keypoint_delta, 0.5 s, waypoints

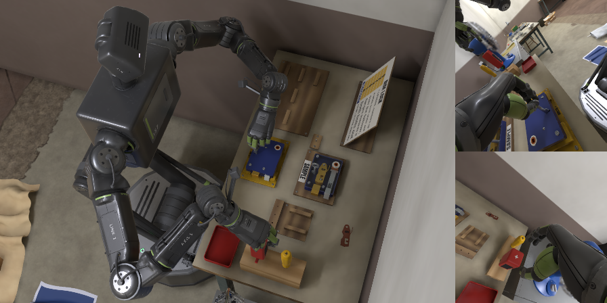R -27 1472 521, 1 100 2, 93 0 -38, 59, tips 15 10 124, 23 84 125, 7 84 125, -10 40 66, -21 39 60. L -29 1657 902, -7 98 -20, 38 21 90, 0, tips 15 -40 123, 24 -52 125, 6 -50 125, -10 -43 56, -22 -42 51. Base. Camera 1755, -6 88 47, 100 7 0

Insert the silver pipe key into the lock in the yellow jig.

R500500500504500499496500502i500500500m500500500r500500500l500500500 L500511500499500499499500499t500493497i499503499m499506497r500501500l501500500 B500500500
